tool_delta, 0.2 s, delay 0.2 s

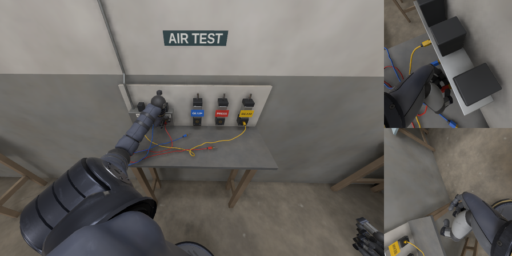R 483 458 101, -17 25 95, 56 82 -11, 13, tips 18 27 107, 18 67 107, 6 43 75, -10 40 66, -21 39 59. L -162 531 641, 49 80 34, 87 -50 -6, 1, tips 15 -35 106, 18 -57 108, 6 -45 63, -10 -43 56, -22 -42 51. Base. Head 39 42. Camera 607, 0 67 75, 100 0 0

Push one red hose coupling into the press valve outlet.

R501501504500500500501t500500500i500500500m500500500r500500499l500500500 L506500501499501501499t505478486i505523483m500500500r500500500l500500500 B500500500 E500500
